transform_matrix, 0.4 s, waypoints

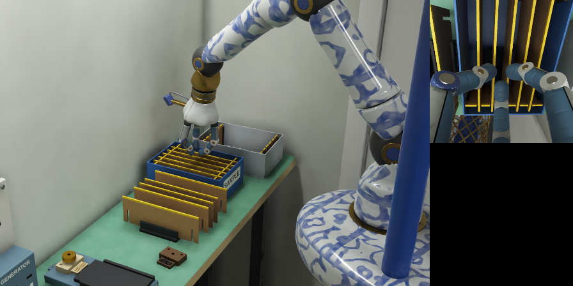R 554 112 118, 17 -1 -98, -7 -100 0, 13, tips 0 -15 146, 12 7 147, -12 7 147. Base. Camera -520 1029 808, 67 -61 -43, -67 -74 2
matrix: 0.982 -0.073 0.175 0.554 -0.071 -0.997 -0.015 0.112 0.175 0.002 -0.985 0.118; gripper: 0.013; thumb: 0.000 -0.015 0.146; index: 0.012 0.007 0.147; middle: -0.012 0.007 0.147
base: 0.000 0.000 0.000

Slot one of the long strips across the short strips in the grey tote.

matrix: 0.918 0.363 0.163 0.504 0.358 -0.932 0.061 0.179 0.174 0.003 -0.985 0.111; gripper: 0.014; thumb: 0.000 -0.015 0.147; index: 0.013 0.008 0.147; middle: -0.013 0.008 0.147
